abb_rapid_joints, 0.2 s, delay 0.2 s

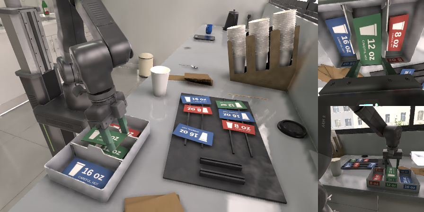R joints 34 25 96 9 48 -36, 420 -291 85, 23 -1 -97, 6 100 0, 62. Torso joints 450. Base. Camera 630 -626 448, -22 80 -55, 96 29 4
MoveAbsJ [34.1,25.4,95.7,9.1,47.8,-36.0], vmax, fine, tool0;
g_MoveTo 61.6;
Set_torso [450.4];
Set_base [0.0,0.0,0.0];

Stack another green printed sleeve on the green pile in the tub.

MoveAbsJ [34.0,26.4,96.4,9.2,46.2,-36.1], vmax, fine, tool0;
g_MoveTo 59.1;
Set_base [0.0,-0.2,0.0];
